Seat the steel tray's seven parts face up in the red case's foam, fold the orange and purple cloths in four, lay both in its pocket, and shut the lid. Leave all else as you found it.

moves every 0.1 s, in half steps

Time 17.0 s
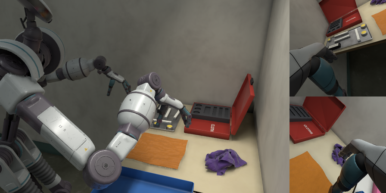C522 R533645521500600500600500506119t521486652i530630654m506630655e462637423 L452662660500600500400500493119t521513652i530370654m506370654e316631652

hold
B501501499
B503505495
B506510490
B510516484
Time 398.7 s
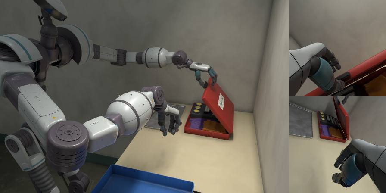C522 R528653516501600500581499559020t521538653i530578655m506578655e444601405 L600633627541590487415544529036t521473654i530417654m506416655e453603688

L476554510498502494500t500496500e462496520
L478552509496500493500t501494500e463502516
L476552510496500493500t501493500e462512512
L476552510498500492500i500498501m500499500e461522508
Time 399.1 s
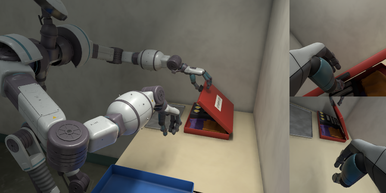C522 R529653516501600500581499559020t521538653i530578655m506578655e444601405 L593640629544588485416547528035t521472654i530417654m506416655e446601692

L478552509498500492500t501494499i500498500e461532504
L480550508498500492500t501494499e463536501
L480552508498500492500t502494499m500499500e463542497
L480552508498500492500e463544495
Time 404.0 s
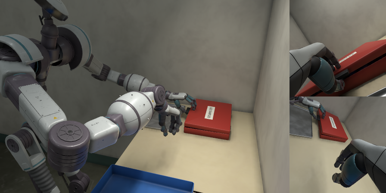C522 R529653516501600500581499559020t521538653i530578655m506578655e444601405 L575682635561577479427564525039t522472653i530414654m506411654e419629686

L500520500t500498500m500504500
L500522500502500506500t500498500
L500524500m500505500
L500524500
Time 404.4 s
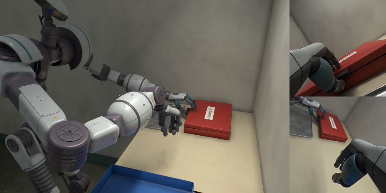C522 R529653516501600500581499559020t521538653i530578655m506578655e444601405 L575683635561577479427564525039t522472653i530414655m506410655e420629686

L502522499i500505499
L502524499t500496499
L502524499
L500526500
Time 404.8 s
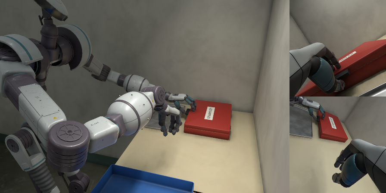C522 R529653516501600500581499559020t521538653i530578655m506578655e444601405 L575684635561576479428565525039t522472653i530414655m506411654e420630686

L502528499500502508500i500505499
Lt500496499m500506499
L502528499i500506498
L502528499
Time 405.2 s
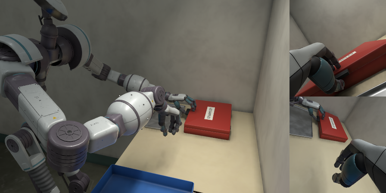C522 R529653516501600500581499559020t521538653i530578655m506578655e444601405 L575684635561576479428565525039t522471653i530413655m506410654e420629687

Li500507499
Lm500508500
Li499505499m500505500
L502524499t499500500i500502499m500503500
L502522499t499503500i500498500m501500500
L503518501500500508500t500505500i500496500m501499500
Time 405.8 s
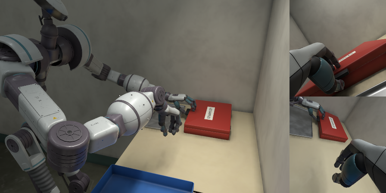C522 R529653516501600500581499559020t521538653i530578655m506578655e444601405 L575685635561576479428564525042t521472653i530411654m506408654e420629687

L502512499500500506500
L502506499t500503501i500497501m500500501
L500500500501500504500m500501501
L496498501i500498500
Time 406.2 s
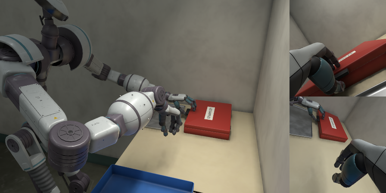C522 R529653516501600500581499559020t521538653i530578655m506578655e444601405 L574685635560577479427564525049t521476654i530407655m506406655e419629687

L492498502i500500499
L489496504m500502500
L487496506i500501500m500502500
L489498505m500501500
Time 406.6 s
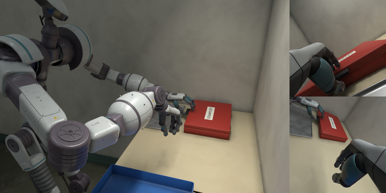C522 R529653516501600500581499559020t521538653i530578655m506578655e444601405 L572684636559578479427563525048t521476654i530407654m506408655e418628688

L492500502
hold
Lm500499500
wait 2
Rt500498500i500503500m500502500 L496500501t500502500i500498500m500498500
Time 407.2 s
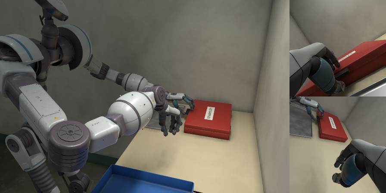C522 R529653516501600500581499559020t521538653i530578655m506578655e444601405 L572684637559578479426563525048t521476654i530408655m506407655e417627688

Rt500495500i500505500m500505500 L492498502
R497500499500502500500 L485494505
R495500497501504502500t501500500i501500500m500500499 L479488507
R492498494501504502500t501498500i500502500m500502500 L475482506t500504500i500496500m500497500
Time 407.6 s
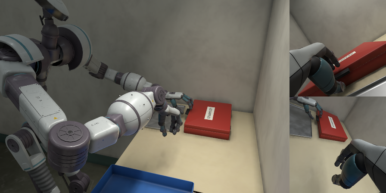C522 R529653516500600500582500557027t521534653i530582655m506582655e444601404 L568682638559578479426563525051t521478654i530406655m506406655e414626689

R491498492501506502500t500495500i500505500m500505500 L473478506t500507500i500493500m500493500
R489496491500508500500t500491500i500509500m500509500 L473474502501500502500t500509500i500491500m500491500
R487496492500510500500t500489500i500511500m500511500 L474470498502500506500i500494500
R486494488500510500500t500490500i500509500m500509500 L477466493502500508500
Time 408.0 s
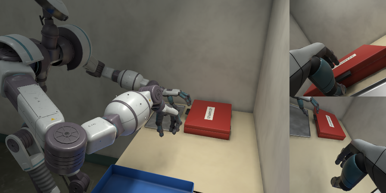C522 R526652514500600501585500553047t521525653i530592655m506592655e442601403 L563676638558579480425561526069t521486654i530397655m506397655e408624691

R485496486498510501500 L477464488503500510500
R483496484498512501500t500497500 L478462484504500511500
R481496487500512500500t500501500i500499500m500499500 L480462481504500511500t500501500i500499500
R483494484500512500500t500498500i500502500m500502500 L481466481504500511500t500504500i500496500m500496500
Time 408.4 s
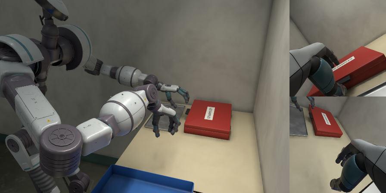C522 R523651511500600500589500546054t521521653i530595655m506595655e439602401 L558669635552584482421555527070t521487654i530397655m506396655e405621693

R483496486500512500500t500494500i500506500m500506500 L483468480504500511500t500508500i500492500m500492500
R483496486500512500500t500490500i500510500m500510500 L483468480503500510500t500510500i500490500m500490500
R484496488500510500500t500489500i500511500m500511500 L483470478503500510500t500512500i500489500m500489500
R483494486499510498500t500489500i500511500m500511500 L483472478503500510500
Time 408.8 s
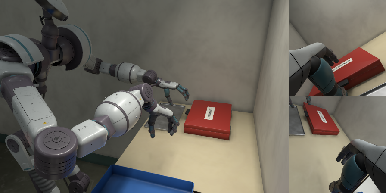C522 R519650508500600500592500538075t521511653i530606655m506606655e436603399 L554663631546587484417548528095t521500654i530384655m506385655e405619694

R483492486499512498500t500490500i500509500m500509500 L484470476503500510500
R483494486499512498500 L483472474503500510500
R483494486499512498500e488496489 L483472472503502510500
R482496489501512497500 L483472472503502510500
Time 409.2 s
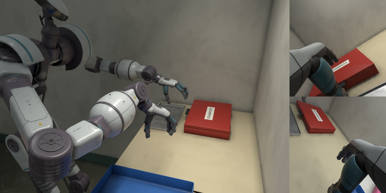C522 R516649505502600500595498530090t521503653i530613655m506613655e433603397 L551657626540591486414542529100t521503654i530382655m506382655e406617695

R483494486501512497500 L484472469503500510500
R481496487501512497500 L484474469504500511500
R483494486499512498500 L484474467504500511500
R481494487499512498500 L483476465503500510500
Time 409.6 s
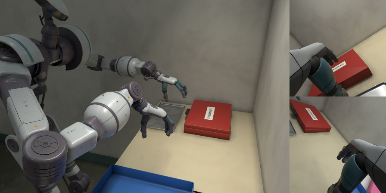C522 R512647503504600501597496522090t521502653i530613655m506613655e430604394 L547652620533594488411535530100t521503654i530382655m506382655e409614696

R483494486501512496500 L484478463503500510500
R481496487501512496500 L486478462503500510500
R484496488501510496500 L486478462503500510500
R484496490501510497500 L488482468503500510500
